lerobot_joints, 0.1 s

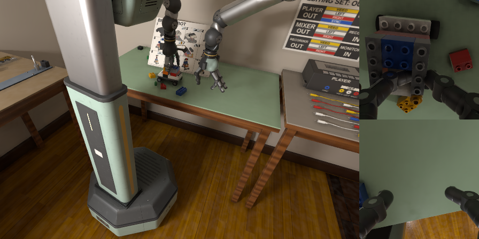R joints 84 51 -125 124 -58 -24 -112, 341 -244 815, 0 0 -100, -1 -100 0, 60, tips 0 -39 145, 23 99 132, 0 38 146, -23 103 129. L joints 91 -1 -125 110 -57 -13 -151, 354 -14 830, 5 0 -100, -98 -21 -5, 8, tips 0 14 143, 23 -78 145, 0 -13 145, -23 -78 145. Torso joints 797. Base. Camera -510 -574 1299, 68 37 -63, 52 -85 7
{"right_j1.pos": 84.0, "right_j2.pos": 50.5, "right_j3.pos": -124.7, "right_j4.pos": 124.1, "right_j5.pos": -57.6, "right_j6.pos": -24.5, "right_j7.pos": -111.6, "right_grip.pos": 47, "right_thumb_x.pos": 0.0, "right_thumb_y.pos": -39.5, "right_thumb_z.pos": 145.0, "right_index_x.pos": 23.0, "right_index_y.pos": 99.3, "right_index_z.pos": 132.1, "right_middle_x.pos": 0.0, "right_middle_y.pos": 37.7, "right_middle_z.pos": 146.4, "right_ring_x.pos": -23.0, "right_ring_y.pos": 102.6, "right_ring_z.pos": 129.2, "left_j1.pos": 91.1, "left_j2.pos": -1.0, "left_j3.pos": -125.4, "left_j4.pos": 109.6, "left_j5.pos": -56.9, "left_j6.pos": -13.2, "left_j7.pos": -150.7, "left_grip.pos": 7, "left_thumb_x.pos": 0.0, "left_thumb_y.pos": 13.5, "left_thumb_z.pos": 143.4, "left_index_x.pos": 23.0, "left_index_y.pos": -77.9, "left_index_z.pos": 144.8, "left_middle_x.pos": 0.0, "left_middle_y.pos": -12.7, "left_middle_z.pos": 145.4, "left_ring_x.pos": -23.0, "left_ring_y.pos": -77.6, "left_ring_z.pos": 144.9, "t1.pos": 797.0, "forward.pos": 0.0, "left.pos": 0.0, "turn_left.pos": 0.0}

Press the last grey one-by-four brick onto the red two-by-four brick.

{"right_j1.pos": 84.2, "right_j2.pos": 50.5, "right_j3.pos": -124.7, "right_j4.pos": 124.1, "right_j5.pos": -57.7, "right_j6.pos": -24.3, "right_j7.pos": -111.5, "right_grip.pos": 47, "right_thumb_x.pos": 0.0, "right_thumb_y.pos": -39.8, "right_thumb_z.pos": 144.6, "right_index_x.pos": 23.0, "right_index_y.pos": 103.1, "right_index_z.pos": 128.3, "right_middle_x.pos": 0.0, "right_middle_y.pos": 37.8, "right_middle_z.pos": 146.3, "right_ring_x.pos": -23.0, "right_ring_y.pos": 101.7, "right_ring_z.pos": 129.6, "left_j1.pos": 90.5, "left_j2.pos": -1.1, "left_j3.pos": -125.9, "left_j4.pos": 108.9, "left_j5.pos": -56.5, "left_j6.pos": -13.3, "left_j7.pos": -151.2, "left_grip.pos": 0, "left_thumb_x.pos": 0.0, "left_thumb_y.pos": -9.3, "left_thumb_z.pos": 131.8, "left_index_x.pos": 23.0, "left_index_y.pos": -77.9, "left_index_z.pos": 144.8, "left_middle_x.pos": 0.0, "left_middle_y.pos": 23.2, "left_middle_z.pos": 123.6, "left_ring_x.pos": -23.0, "left_ring_y.pos": -78.1, "left_ring_z.pos": 144.6, "t1.pos": 796.3, "forward.pos": 0.0, "left.pos": -0.1, "turn_left.pos": 0.0}
